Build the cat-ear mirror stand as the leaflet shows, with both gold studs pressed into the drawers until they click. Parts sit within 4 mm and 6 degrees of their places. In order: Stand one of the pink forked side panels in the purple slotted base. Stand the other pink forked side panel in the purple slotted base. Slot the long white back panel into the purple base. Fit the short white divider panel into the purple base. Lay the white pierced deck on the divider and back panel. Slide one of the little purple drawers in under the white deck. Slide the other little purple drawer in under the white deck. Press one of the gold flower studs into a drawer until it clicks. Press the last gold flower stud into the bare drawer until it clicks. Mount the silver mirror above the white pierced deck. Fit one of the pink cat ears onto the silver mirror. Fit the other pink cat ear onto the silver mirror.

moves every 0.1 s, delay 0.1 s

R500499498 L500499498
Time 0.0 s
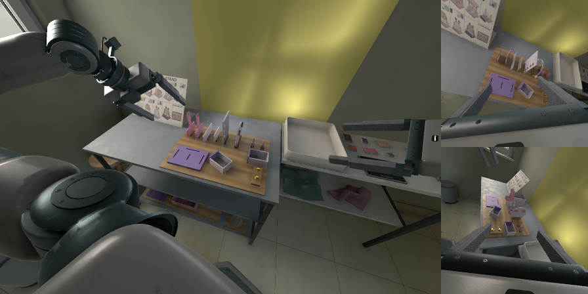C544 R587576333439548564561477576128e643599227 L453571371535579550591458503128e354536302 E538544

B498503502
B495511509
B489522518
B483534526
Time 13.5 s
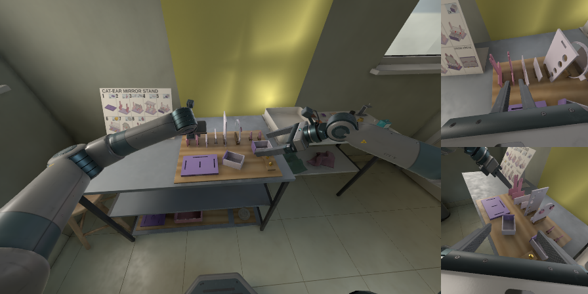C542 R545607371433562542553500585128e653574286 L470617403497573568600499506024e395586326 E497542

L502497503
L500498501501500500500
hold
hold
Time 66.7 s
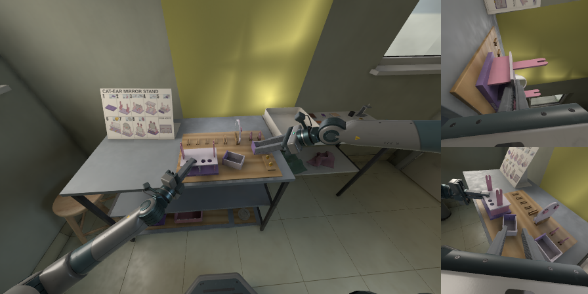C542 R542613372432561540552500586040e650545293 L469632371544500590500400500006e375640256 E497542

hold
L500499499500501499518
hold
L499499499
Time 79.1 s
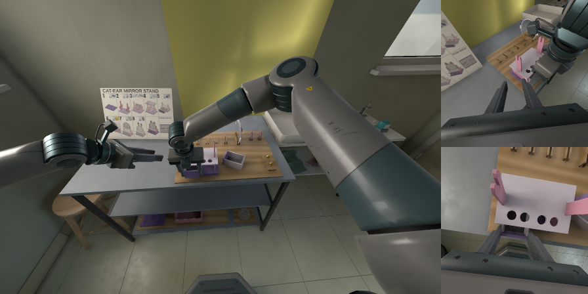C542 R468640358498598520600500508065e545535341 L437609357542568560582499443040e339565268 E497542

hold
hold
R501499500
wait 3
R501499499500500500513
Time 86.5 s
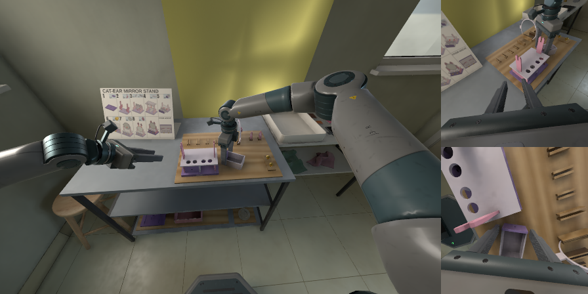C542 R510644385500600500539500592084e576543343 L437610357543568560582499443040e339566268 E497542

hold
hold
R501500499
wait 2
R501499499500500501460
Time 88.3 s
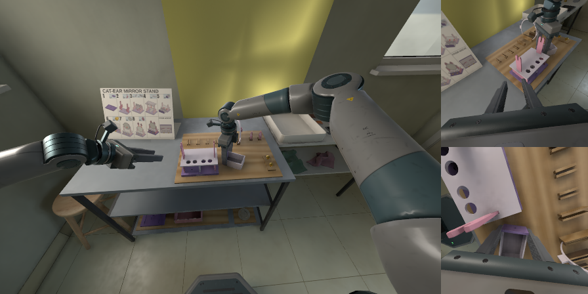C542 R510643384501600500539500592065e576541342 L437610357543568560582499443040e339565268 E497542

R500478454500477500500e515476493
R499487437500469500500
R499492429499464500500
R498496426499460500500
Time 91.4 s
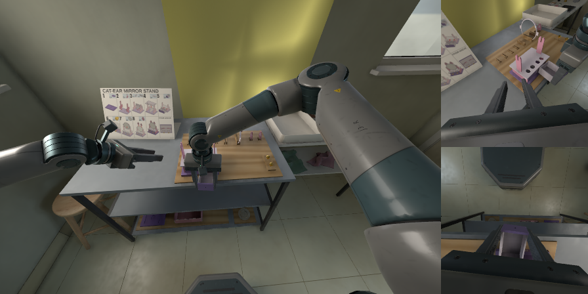C542 R485640341500600500400500505065e563538343 L437609357543568560582499443040e339565268 E497542

R499499511501497500500
R502499512501494500500
R506499514500492500500
R507499516500491500500
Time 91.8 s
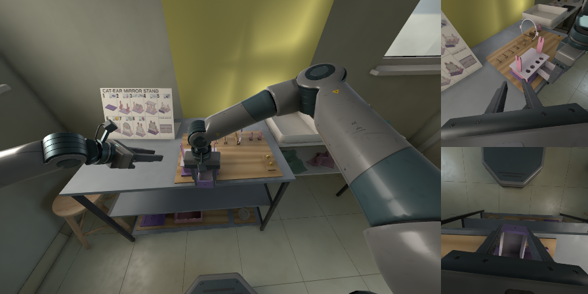C542 R485640345500600501400500502065e563538343 L437609357543568560582499443040e339565268 E497542

R506499520500492500500
R503500524
R501500527501497500500
R499500527e496505501
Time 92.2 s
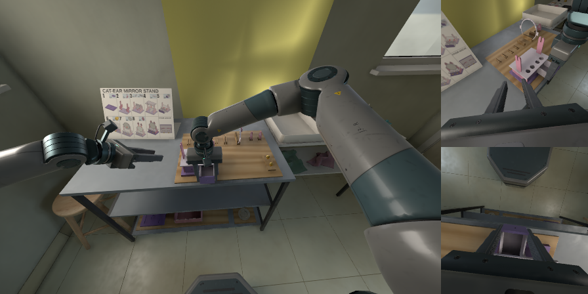C542 R486640352500600500400500494065e564540344 L437609357543568560582499443040e339565268 E497542

R499500522e495504501
R499499516e494504501
R500499509e498502500
R501499505
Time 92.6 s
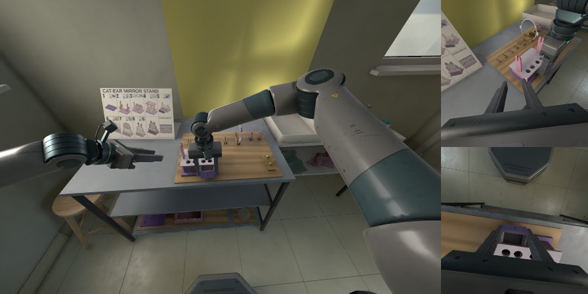C542 R486641358500600501400500493065e563541344 L437610357543568560582499443040e339566268 E497542

hold
hold
hold
hold
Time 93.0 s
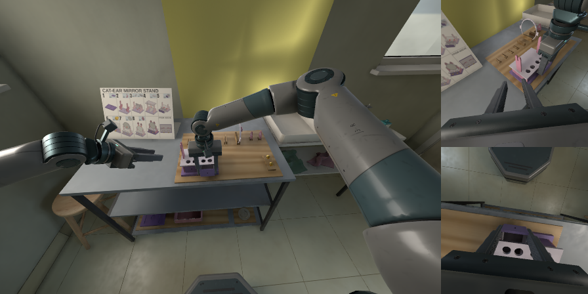C542 R486640359500600501400500493065e563541344 L437609357543568560582499443040e339565268 E497542

R501499499500500500513
hold
hold
hold
R501499498503500500500
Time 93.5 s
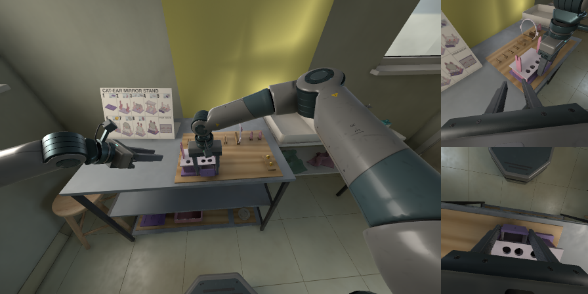C542 R486640359500600501400500493078e563541344 L437609357543568560582499443040e339565268 E497542

R501500496510500501500
R502500494519500501500
R502500490527500502500
R502499488533500503500
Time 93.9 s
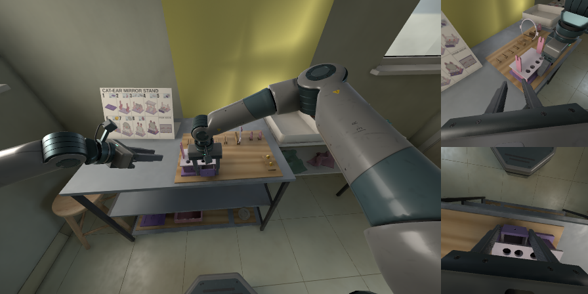C542 R486640358500599517400501493078e562536343 L437609357543568560582499443040e339565268 E497542

R502498486535500503500
R500497487533499504500
R500496489528500504500
R499496492521500504500
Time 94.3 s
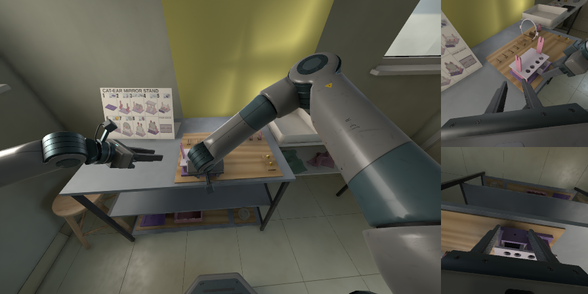C542 R487640355497586550400501493078e555534342 L437609357543568560582499443040e339565268 E497542

R499496494514500503500
R500497496509500501460
R500498498505500500460
R501499498502500500460
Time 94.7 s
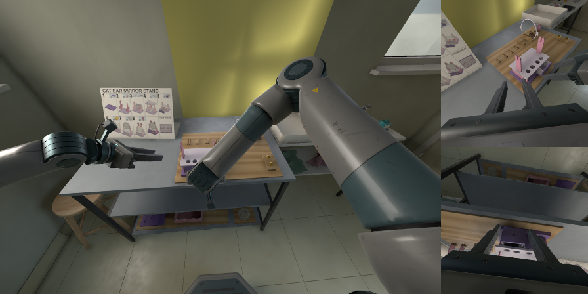C542 R486640353496579561400500493078e550535342 L437609357543568560582499443040e339565268 E497542

R501499499
R501499499500500500460
R501499499500500500486
hold
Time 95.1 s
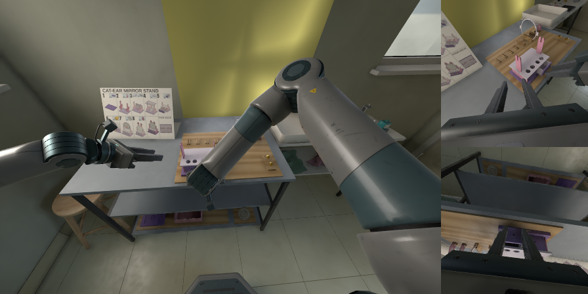C542 R486640353496579561400500493032e550536342 L437609357543568560582499443040e339565268 E497542

hold
R501499503
R500499511
R500499517
R500499521
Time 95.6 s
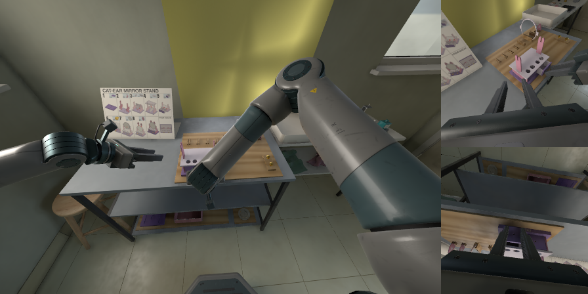C542 R486640356496579561400500493032e551535342 L437609357543568560582499443040e339565268 E497542

R500499520
R499499516
R500499510
R500499505
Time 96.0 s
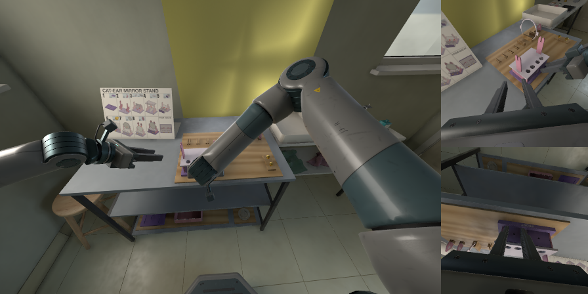C542 R486640361496579561400500493032e552535342 L437609357543568560582499443040e339565268 E497542

hold
hold
hold
R509495490500501501500 L507497506496495502490
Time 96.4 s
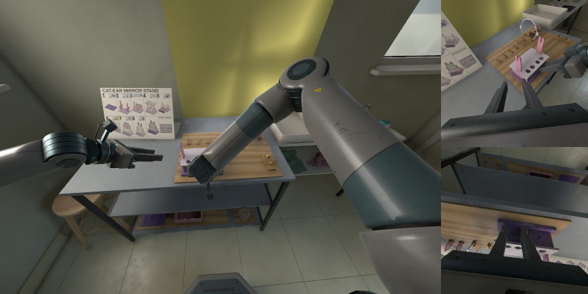C542 R486640362496579561400500493032e553535343 L437609357543568560582499443040e339565268 E497542

R518492482500503503500 L513494514490488503500
R529489479500511509500e524499501 L521490524484481505500
R537490481499520517500 L527487530479475506500
R541492488499530525500 L530485534476471507500
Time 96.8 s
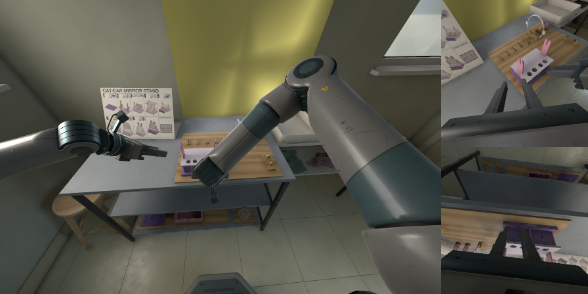C542 R493637357495579562400492502032e559535343 L442608363531578555590495457030e348564286 E497542

R543493494499537531500 L532484535475469508500
R544494498499542535500 L534487537473470508500
R545495500499543536500 L534492538472472508500
R544495500499543535500e567539490 L533502539471478507500
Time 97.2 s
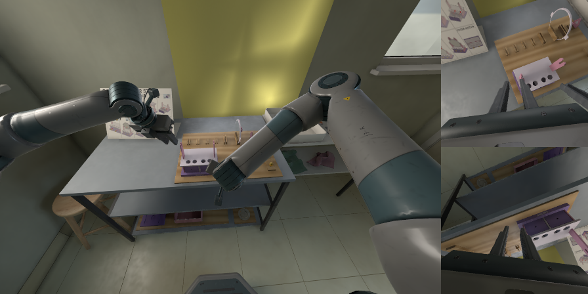C542 R505636355494577563418460542032e579546342 L451604375509593536599495490030e371557314 E497542

R543495501499542534500e563536486 L531512540471483506500
R541496502499540533500e560536482 L528522538473489503500
R541497503500539533500e560536478 L524532536475493501500
R542498504499540534500e560534474 L519540532478497500500
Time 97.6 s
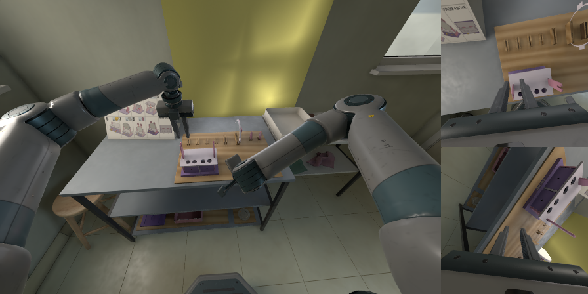C542 R518635356494576565463438569032e598558337 L460610387500600506600499506030e395556330 E497542

R545497507499541536500 L515549526481499499500
R546498509499542537500 L510555517484500499500
R548498513499543538500 L506559508487500498500
R548499514499542538500 L502556501491500499500
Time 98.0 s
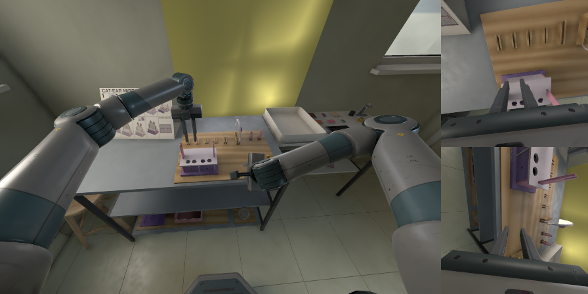C542 R532634358494575566522436574032e618567326 L465625394501599486600500507030e412563336 E497542

R548500515499542538500e557523451 L500549495494500499500e516526503
R548500516499541538500e553518450 L499537492496500500500
R548500517499541538500e546515451 L500523491
R547501516500540537500e541513453 L500513491
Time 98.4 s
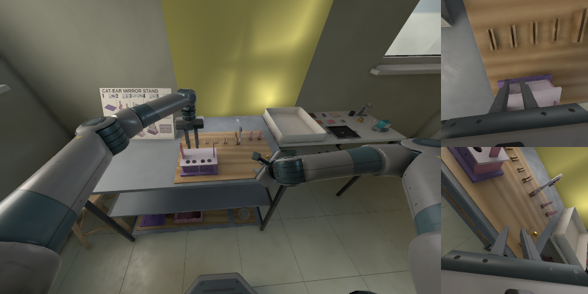C542 R547635363494573568575458552032e635574311 L465639393502598479600500507030e416570336 E497542

R544501515500537535500
R539500513500532530500 L499501496
R531499510500526524500
R523499508500519518500
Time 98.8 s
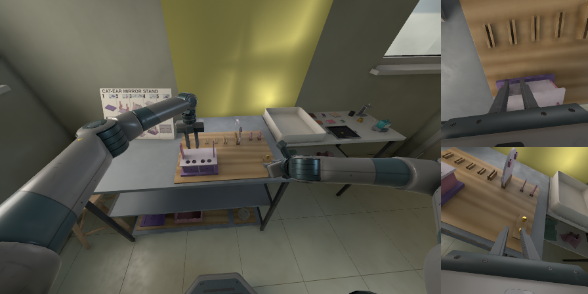C542 R560635368494571570598489519032e645577298 L465640391501598479600500507030e415571336 E497542

R514499505500513512500
R508499503500508507500
hold
hold
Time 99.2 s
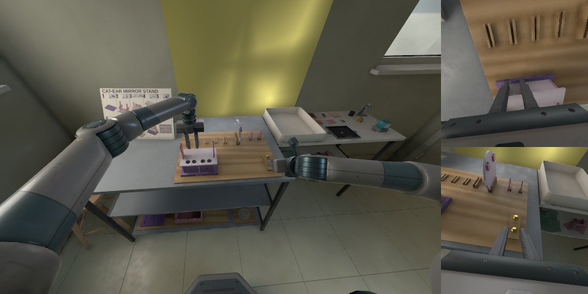C542 R564635370495571570600500508032e647578294 L465640391501598479600500507030e415571336 E497542

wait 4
R498498499 L498499499
R497498499 L497499499
hold
hold
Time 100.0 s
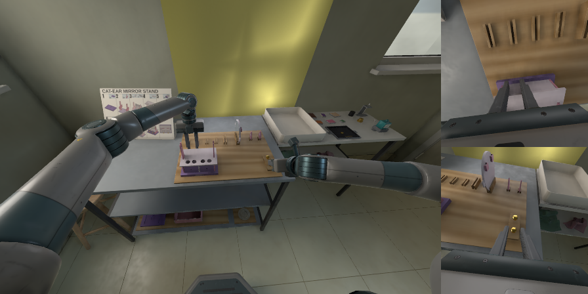C542 R564635370495571570600500507032e647578295 L465640391501598479600500507030e414571336 E497542

hold
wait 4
R499507505
R499514510
R499520514
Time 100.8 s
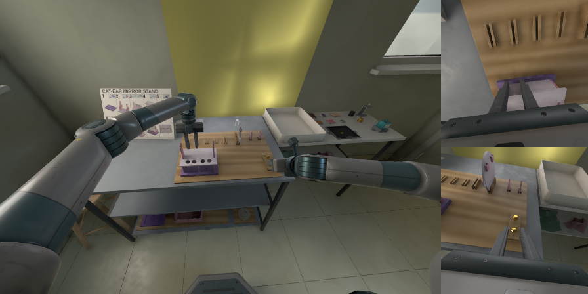C542 R564636370495571570600500507032e646579295 L464640391501598479600500507030e414571336 E497542

R499519513500500501500
R499515510e495504505
R499510507e496503504
R499505504
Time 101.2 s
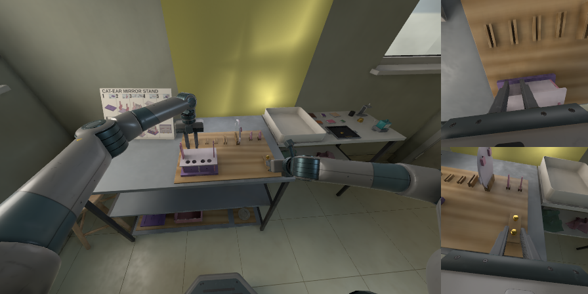C542 R564642374495571570600501507032e645581296 L464640391501598479600500507030e414571335 E497542

hold
hold
hold
R499499499500500500468
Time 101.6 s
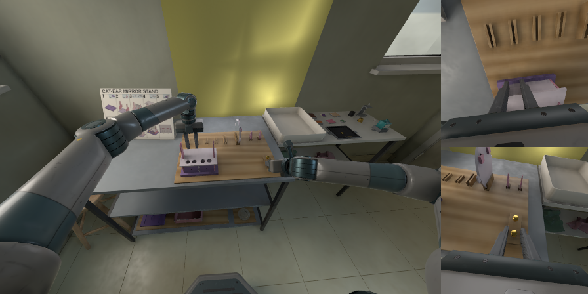C542 R564643375495571570600501507032e645581296 L464640391501598479600500507030e414571335 E497542

hold
hold
hold
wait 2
R496488498500498497500
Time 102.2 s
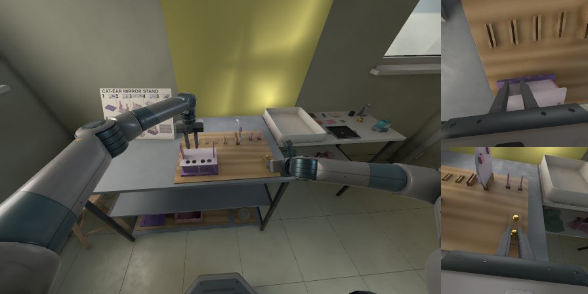C542 R564643375495571570600501507016e645581296 L464640391501598479600500507030e414571335 E497542

R491479496501494494500
R478478492501486486500
R464485487502477477500e477492532
R451491483503468468500e465492544
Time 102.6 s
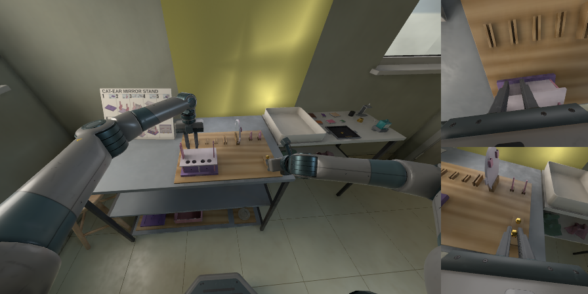C542 R558638374494571570598489519016e642579301 L464640391501598479600500507030e414571336 E497542

R443494481503463462500
R439495479503460459500
R437496478503458458500
R437496478503458458500e432481556
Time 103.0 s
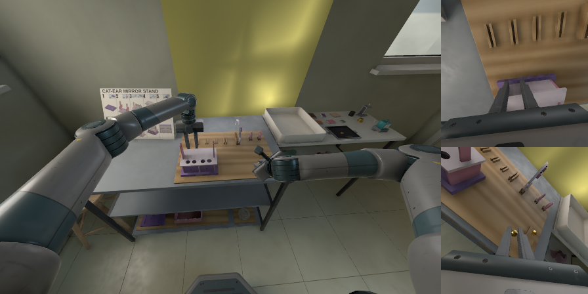C542 R540637368495571570569451554016e627576318 L464640391501598479600500507030e414571335 E497542

R437497478503458458500e427476554
R437498479503458458500e421470551
R437499480503458458500e416469545
R437500482504458458500e412466539
